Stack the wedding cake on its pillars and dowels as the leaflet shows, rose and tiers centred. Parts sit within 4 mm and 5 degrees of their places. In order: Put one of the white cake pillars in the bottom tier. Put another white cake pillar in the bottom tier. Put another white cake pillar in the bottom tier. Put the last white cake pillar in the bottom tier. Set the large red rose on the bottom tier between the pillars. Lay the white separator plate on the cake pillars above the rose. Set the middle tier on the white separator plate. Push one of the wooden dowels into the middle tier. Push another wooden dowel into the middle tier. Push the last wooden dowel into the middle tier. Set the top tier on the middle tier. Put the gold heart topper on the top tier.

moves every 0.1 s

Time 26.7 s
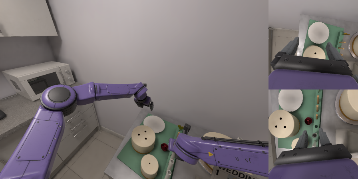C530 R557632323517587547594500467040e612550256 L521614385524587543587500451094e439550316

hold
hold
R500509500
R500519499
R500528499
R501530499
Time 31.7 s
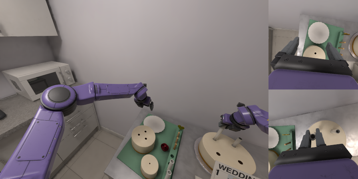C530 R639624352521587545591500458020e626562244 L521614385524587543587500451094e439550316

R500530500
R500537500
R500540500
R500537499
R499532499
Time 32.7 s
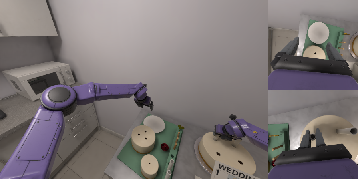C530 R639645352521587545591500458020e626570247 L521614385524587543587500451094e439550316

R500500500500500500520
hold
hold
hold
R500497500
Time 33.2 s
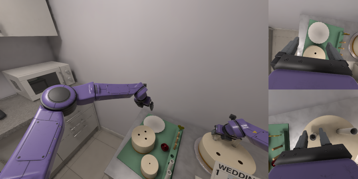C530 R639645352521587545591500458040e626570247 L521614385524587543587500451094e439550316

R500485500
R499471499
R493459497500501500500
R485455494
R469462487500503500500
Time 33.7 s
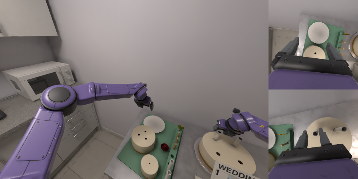C530 R636631350521587545590501457040e626565244 L521614385524587543587500451094e439550316

R454472481500505500500
R443481476499506500500
R440485474499507500500
R439489473499507500500
R438492473500506500500
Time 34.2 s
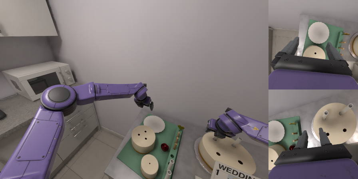C530 R611623340525587543586500449040e626556239 L521614385524587543587500451094e439550316

R437495472500506500500
R437497472499506500500
R437498472499506500500
R437499472499506500500
R437500471499506500500
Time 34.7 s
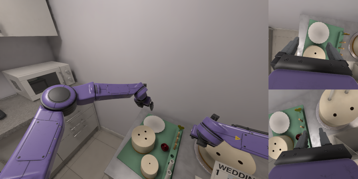C530 R584621327529587541581500441040e621549243 L521614385524587543587500451094e439550316

R438502471500506500500
R439505471500506500500
R441509471500506500500
R443514472499506501500
R448518474499506501500
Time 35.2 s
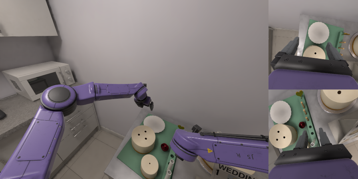C530 R559625315533586538575500434040e609543255 L521614385524587543587500451094e439550316

R462522481
R477523489500502500500
R491517495
hold
hold
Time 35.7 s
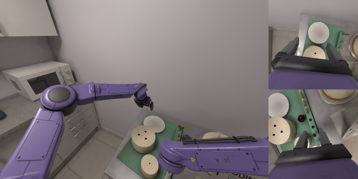C530 R551632311535586537573500432040e601545264 L521614385524587543587500451094e439550316

hold
hold
R500510500
R500520500
R500528499
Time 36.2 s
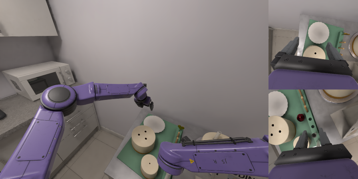C530 R551636311534587537573500432040e601547265 L521614385524587543587500451094e439550316

R500529499
R500528499
R500524499
R500515500
hold
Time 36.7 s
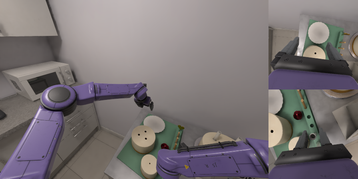C530 R551646311534586537573500432040e599552270 L521614385524587543587500451094e439550316

hold
R500500499
hold
R500500499500500501460
R500500500
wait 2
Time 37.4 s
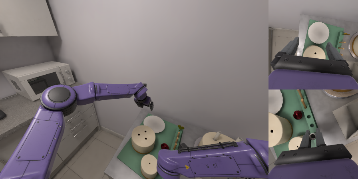C530 R551646311534587537573500432021e599553269 L521614385524587543587500451094e439550316

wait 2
R500485500
R501470500
R506456501
R514453502
R530456505
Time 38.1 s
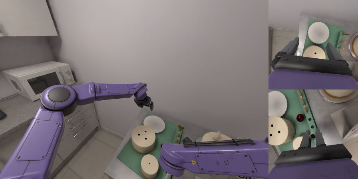C530 R553634311533587537573501432021e603547263 L521614385525587543587500451094e439550316

R546462508
R557467510
R562471509
R564475507
R566479506
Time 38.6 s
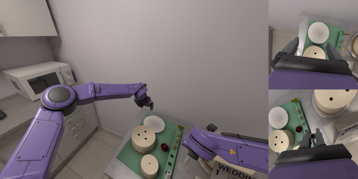C530 R576619315533587537574501432021e618545243 L521614385524587543587500451094e439550316

R567484504
R569488502
R570491501
R570492500
R570494500
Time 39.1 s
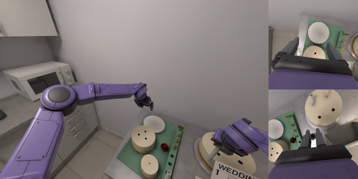C530 R605613316533587537574501432021e628552224 L521614385524587543587500451094e439550316

R569496500
R569500501
R569503502
R568505502500501498500
R565508502
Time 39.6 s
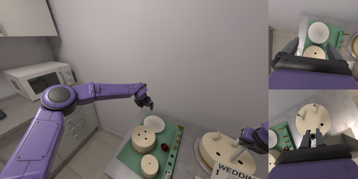C530 R635613317533587537573501432021e632561214 L521614385524587543587500451094e439550316

R553513502
R539518501500500499500
R522517501
R510513500
R502507500
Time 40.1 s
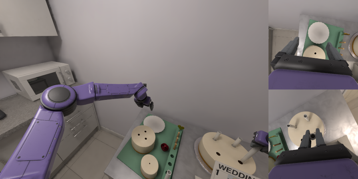C530 R651620317534587536573500432021e633564214 L521614385524587543587500451094e439550316

hold
hold
hold
R500504501
R500509502
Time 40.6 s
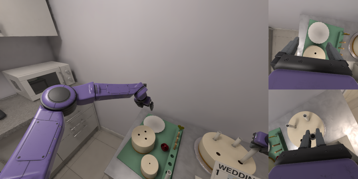C530 R651621317534587537573500432021e633565214 L521614385524587543587500451094e439550316

R500512501
R500512501
R500508500
hold
hold
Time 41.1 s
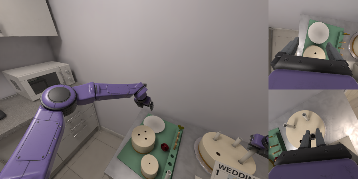C530 R651625318534587537573500432021e633565215 L521614385524587543587500451094e439550316

hold
R499513500
R499526500
R500537500
R500540500
R500538499
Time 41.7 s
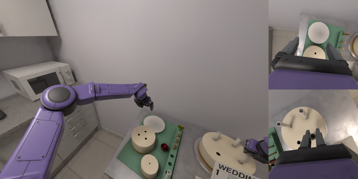C530 R651636318534587536573500432021e634567217 L521614385524587543587500451094e439550316

R500533499
R500521499
hold
hold
hold
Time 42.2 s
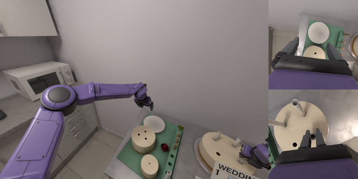C530 R651645318534587537573500432021e634569218 L521614385524587543587500451094e439550316

R499499500500500500520
hold
hold
R500500500
R500498500
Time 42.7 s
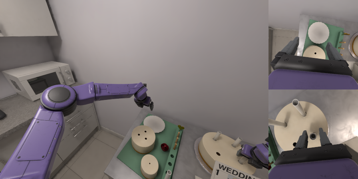C530 R651644318534587537573500432041e634569218 L521614385524587543587500451094e439550316

R500486500
R499471500
R495458500
R488453498500501500500
R473454496500502500500
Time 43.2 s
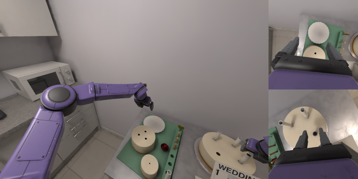C530 R649630317534586537573500432041e634567215 L521614385524587543587500451094e439550316

R459458494499503500500
R448464492499503500500
R442468491499503500500
R439473490500503500500
R437476489500504500500
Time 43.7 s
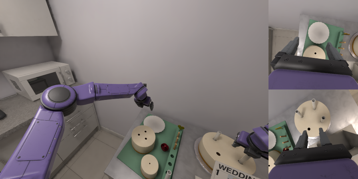C530 R626615314536586535570500428041e632560215 L521614385524587543587500451094e439550316

R437479489500504500500
R436482489499504501500
R435483489499503501500
R434485489499503501500
R434490488499503500500
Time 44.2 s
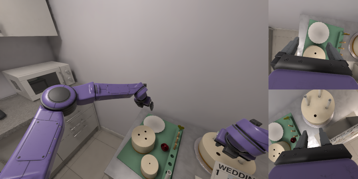C530 R598607309538586533566500425041e627549222 L521614385524587543587500451094e439550316

R433497488500503500500
R434505488500504500500
R436513489500504501500
R439521490499503501500
R441527491499503501500
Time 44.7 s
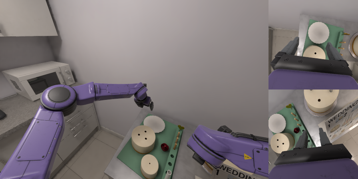C530 R570611304540586531562499421041e616538239 L521614385524587543587500451094e439550316

R443532491500503501500
R444534491500503501500
R446535491500503501500
R451535492
R464534493500502501500
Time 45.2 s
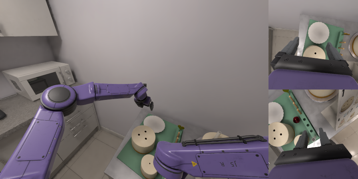C530 R548625300542586529558499418041e598540261 L521614385524587543587500451094e439550316

R479530496
R491520497
R497510499
hold
hold
hold
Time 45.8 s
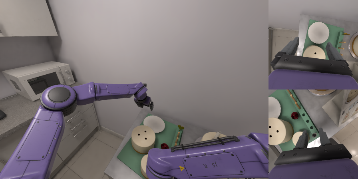C530 R544632299541586529557500418041e593544268 L521614385524587543587500451094e439550316

R500510500
R500519500
R500528499
R500529499
R500528499
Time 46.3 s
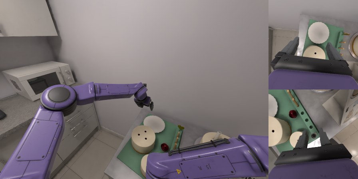C530 R544640299541586528557500418041e591548271 L521614385524587543587500451094e439550316

R500523499
R500515499
hold
R500502500
hold
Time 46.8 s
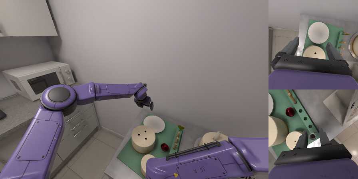C530 R544646299541586529557500418041e590552274 L521614385524587543587500451094e439550316

hold
R500500500500500500460
hold
hold
hold
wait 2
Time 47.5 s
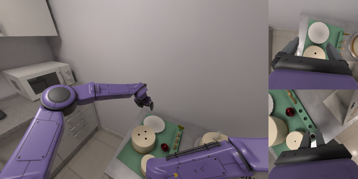C530 R544646299541586529557500418021e590552274 L521614385524587543587500451094e439550316

R500485500
R501470500
R506456502500499500500
R513452505500498500500
R528455512500496500500
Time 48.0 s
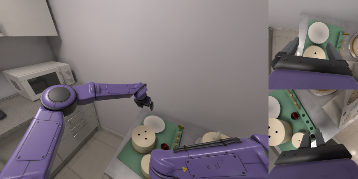C530 R547631300540587529559500419021e595545268 L521614385525587543587500451094e439550316

R543462519500495500500
R555471523500494500500
R561476524500494500500
R563481524501493499500
R564483523501493499500
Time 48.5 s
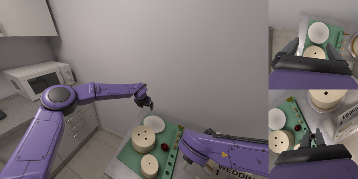C530 R571620310537587533566500425021e613542248 L521614385524587543587500451094e439550316

R564485523501493499500
R564486523500494499500
R565488524500494499500
R565489523500494499500
R566493521500493500500
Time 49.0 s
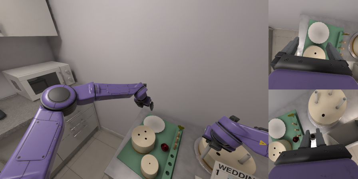C530 R599614321534587536573500432021e624548233 L521614385524587543587500451094e439550316

R566497519501493500500
R566503517501494499500
R563508516501494499500
R552514513500495499500
R538518509500496499500
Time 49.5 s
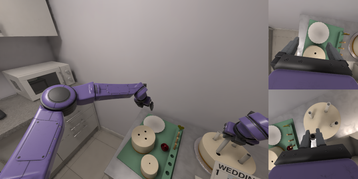C530 R625617328530587540580501439021e629556226 L521614385524587543587500451094e439550316

R521517505
R509513502
hold
R499503500
R499501500
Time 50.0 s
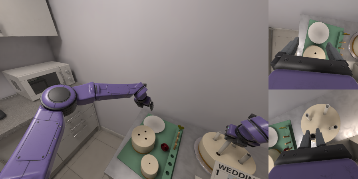C530 R629621329530587540580500440021e630558226 L521614385524587543587500451094e439550316

hold
hold
R499504500
R499509500
R499514499
R499517500
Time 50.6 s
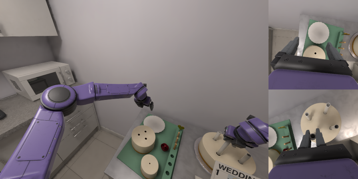C530 R628624329530587540580500440021e630559227 L521614385524587543587500451094e439550316

R500523500
R500530500
R500536500
R500538500
R500535499
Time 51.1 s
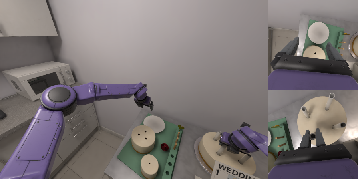C530 R628637329530587540580500440021e631562230 L521614385524587543587500451094e439550316

R500529499
R499518499
R499509500
hold
R500500500
